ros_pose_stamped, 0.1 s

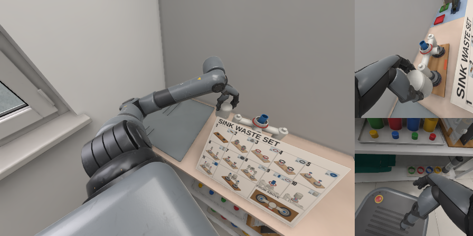R 190 -65 478, -37 37 -85, 90 -9 -43, 96, tips 17 -13 122, 29 106 123, 6 107 125, -18 107 121. L 553 290 1082, 0 0 -100, -95 32 0, 60, tips 16 -9 124, 27 -85 125, 6 -86 125, -14 -43 56. Base. Head 54 46. Camera 97 66 1465, 41 56 -72, 81 -59 0
right_pose: {position: {x: 0.1903, y: -0.0645, z: 0.4780}, orientation: {x: -0.737, y: -0.618, z: 0.022, w: 0.272}}
right_gripper: {position: 0.0960}
right_thumb: {thumb_x: 0.0169, thumb_y: -0.0127, thumb_z: 0.1219}
right_index: {index_x: 0.0291, index_y: 0.1060, index_z: 0.1235}
right_middle: {middle_x: 0.0056, middle_y: 0.1071, middle_z: 0.1246}
right_ring: {ring_x: -0.0180, ring_y: 0.1069, ring_z: 0.1210}
left_pose: {position: {x: 0.5533, y: 0.2900, z: 1.0823}, orientation: {x: -0.583, y: 0.812, z: -0.001, w: 0.000}}
left_gripper: {position: 0.0597}
left_thumb: {thumb_x: 0.0163, thumb_y: -0.0093, thumb_z: 0.1237}
left_index: {index_x: 0.0270, index_y: -0.0851, index_z: 0.1249}
left_middle: {middle_x: 0.0056, middle_y: -0.0858, middle_z: 0.1246}
left_ring: {ring_x: -0.0136, ring_y: -0.0433, ring_z: 0.0561}
base: {forward: 0.0000, left: 0.0000, turn_left: 0.000}
head: {pan: 0.943, tilt: 0.800}

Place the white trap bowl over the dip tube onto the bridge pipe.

right_pose: {position: {x: 0.1901, y: -0.0648, z: 0.4780}, orientation: {x: -0.737, y: -0.618, z: 0.023, w: 0.272}}
right_thumb: {thumb_x: 0.0168, thumb_y: -0.0127, thumb_z: 0.1219}
right_index: {index_x: 0.0291, index_y: 0.1059, index_z: 0.1235}
right_middle: {middle_x: 0.0056, middle_y: 0.1070, middle_z: 0.1246}
right_ring: {ring_x: -0.0180, ring_y: 0.1068, ring_z: 0.1211}
left_pose: {position: {x: 0.5867, y: 0.2523, z: 1.1061}, orientation: {x: -0.587, y: 0.810, z: -0.005, w: 0.001}}
left_gripper: {position: 0.0449}
left_thumb: {thumb_x: 0.0217, thumb_y: -0.0545, thumb_z: 0.1109}
left_index: {index_x: 0.0250, index_y: -0.0610, index_z: 0.1218}
left_middle: {middle_x: 0.0056, middle_y: -0.0627, middle_z: 0.1196}
left_ring: {ring_x: -0.0134, ring_y: -0.0434, ring_z: 0.0561}
head: {pan: 0.940, tilt: 0.799}
